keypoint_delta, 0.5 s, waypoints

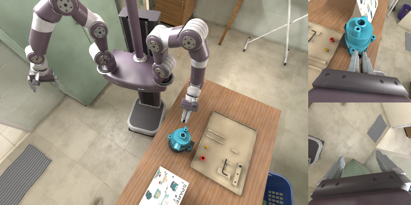R -629 650 422, -36 90 -23, -84 -42 -33, 94. L 155 779 273, -23 71 -67, -94 0 33, 12. Base. Camera 1004, -3 89 45, 100 3 0

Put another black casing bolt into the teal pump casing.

R500500500 L508501477511500495489500503 B500500500
